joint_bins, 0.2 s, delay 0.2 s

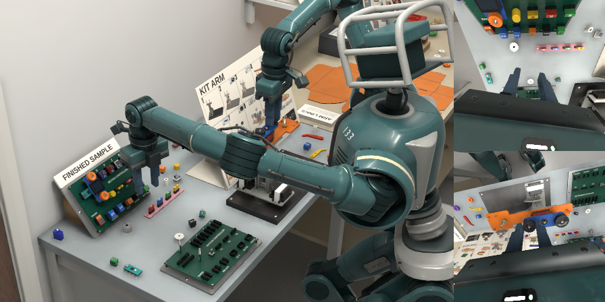R joints 153 14 -115 103 -31 79 85, 316 -12 1047, 0 0 -100, 29 96 0, 25. L joints 116 21 -121 59 -58 86 -4, 588 187 931, 1 -1 -100, -57 -82 0, 37. Torso joints 252. Base. Camera 60 1492 1935, 20 -81 -54, -97 -24 0

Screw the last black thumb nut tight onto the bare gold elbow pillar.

128 128 128 128 128 128 128 93 128 128 128 128 128 128 128 85 128 128 128 128
